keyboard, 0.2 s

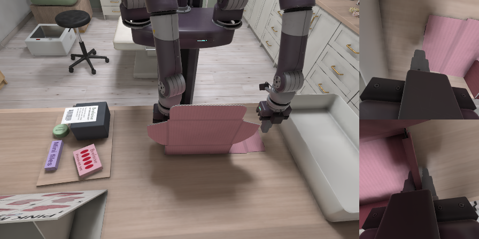R -28 595 453, -10 99 -1, -99 -10 -5, 16. L 347 578 471, 6 100 0, -100 6 -4, 0. Base. Camera 1446, 3 76 65, 100 -5 0

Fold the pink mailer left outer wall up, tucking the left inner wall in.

R> x6 L> d7 f22
